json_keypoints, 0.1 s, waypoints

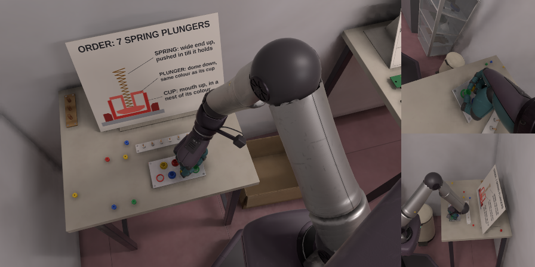R 342 274 19, 0 0 -100, -66 75 0, 5, tips 17 32 107, 18 59 108, 7 44 71, -10 41 62, -22 40 56. Base. Camera -7 271 898, 47 -3 -88, -10 -100 -2
{"arm": {"points": [342.4, 274.7, 138.9, 350.3, 265.1, 18.9, 334.2, 283.7, 18.8], "thumb": [17.4, 31.8, 106.5], "index": [18.1, 59.2, 108.1], "middle": [6.7, 43.7, 70.8], "ring": [-9.8, 41.0, 62.2], "little": [-21.6, 40.1, 56.3]}, "base": [0.0, 0.0, 0.000]}

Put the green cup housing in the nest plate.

{"arm": {"points": [342.4, 274.8, 130.2, 350.0, 266.0, 10.2, 333.9, 282.6, 10.2], "thumb": [17.4, 30.9, 105.5], "index": [18.0, 56.5, 106.7], "middle": [6.7, 43.7, 71.2], "ring": [-9.9, 40.2, 62.7], "little": [-21.3, 40.1, 56.3]}, "base": [0.2, -0.3, 0.001]}
